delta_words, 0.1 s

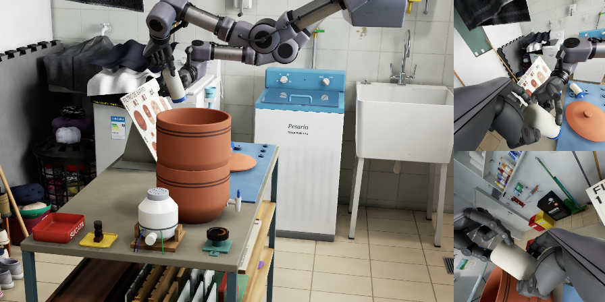R -163 421 2086, 22 9 -97, -93 33 -18, 47, tips 14 16 125, 23 78 126, 5 78 126, -12 43 56, -28 40 51. L -184 361 2067, 30 94 17, 57 -3 -82, 26, tips 12 -18 124, 23 -73 125, 5 -44 64, -12 -42 56, -27 -39 53. Base. Camera 754, 1 29 96, 100 -2 0

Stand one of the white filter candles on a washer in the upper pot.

R up 1 away 2 tipaway 0 open 1t500500499i500500500m500500500r500499501l500500500 L right 0 tipaway 0 close 15t506461487i497537485m500499498r500499499l500499498
